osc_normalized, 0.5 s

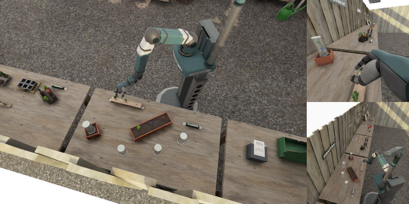R 656 139 130, 38 58 -72, 84 -55 0, 12, tips 15 28 124, 16 66 126, 6 43 74. Base. Camera 614 871 1376, -15 -43 -89, -96 28 2

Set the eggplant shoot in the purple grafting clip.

[0.094, -0.300, -0.300, -0.003, 0.002, -0.129, 0.76, 0.000, 0.000, 0.000, 0.000, 0.000, 0.000, 0.000, 0.000, 0.000, 0.000, 0.000, 0.000]
